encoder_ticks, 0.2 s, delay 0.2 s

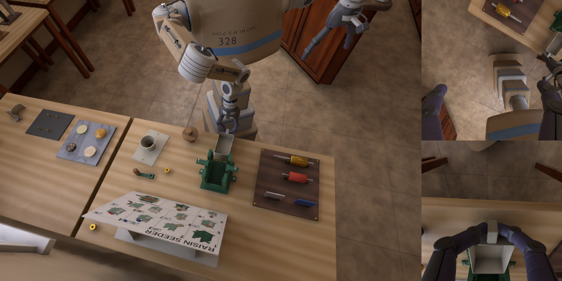R joints 100 -4 -125 113 -68 -15 145, 337 -137 38, 27 -15 -95, 50 86 1, 6, tips 0 -11 145, 0 12 146. L joints 162 1 -145 85 -50 76 -105, 372 173 431, 0 0 -100, 0 -100 0, 126, tips 0 75 146, 0 -74 147. Torso joints 577. Base. Camera 826 -325 913, -47 10 -88, 29 96 -4
3186,2006,623,3333,1278,1872,3697,6,0,-11,145,0,12,146,3893,2055,402,3010,1479,2908,850,126,0,75,146,0,-74,147,577,0,0,2048

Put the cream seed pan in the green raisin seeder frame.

3178,2056,597,3292,1314,1852,3603,0,0,21,123,0,-36,106,3893,2055,402,3010,1479,2908,850,126,0,75,146,0,-74,147,577,0,0,2048
